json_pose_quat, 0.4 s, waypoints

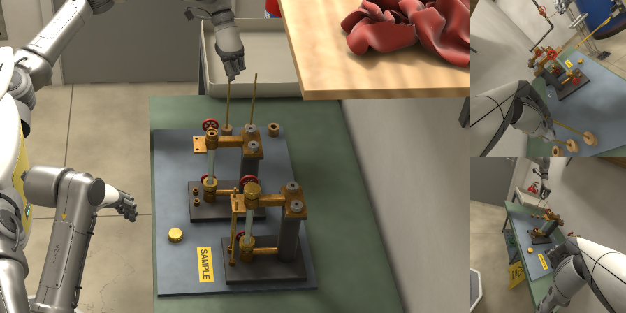R 313 -259 298, 0 0 -100, 79 61 0, 104, tips 9 -10 133, 25 112 135, 7 113 135, -11 113 131. L 669 319 228, 17 -6 -98, -12 99 -8, 0, tips 18 -42 122, 19 -60 123, 7 -47 71, -11 -41 67. Base. Camera 385 -1308 1472, 14 72 -68, 99 -14 5
{"right": {"position": [0.313, -0.259, 0.298], "rotation": [0.000, -0.443, -0.896, 0.001], "gripper": 0.104, "thumb": [0.009, -0.010, 0.133], "index": [0.025, 0.112, 0.135], "middle": [0.007, 0.113, 0.135], "ring": [-0.011, 0.113, 0.131]}, "left": {"position": [0.669, 0.319, 0.228], "rotation": [0.086, -0.065, 0.994, -0.034], "gripper": 0.000, "thumb": [0.018, -0.042, 0.122], "index": [0.019, -0.060, 0.123], "middle": [0.007, -0.047, 0.071], "ring": [-0.011, -0.041, 0.067]}, "base": [0.000, 0.000, 0.000]}

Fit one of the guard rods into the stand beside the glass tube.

{"right": {"position": [0.312, -0.259, 0.298], "rotation": [0.000, -0.449, -0.893, 0.001]}, "left": {"position": [0.668, 0.318, 0.236], "rotation": [0.080, -0.066, 0.994, -0.035], "thumb": [0.018, -0.047, 0.120], "index": [0.020, -0.055, 0.121]}}
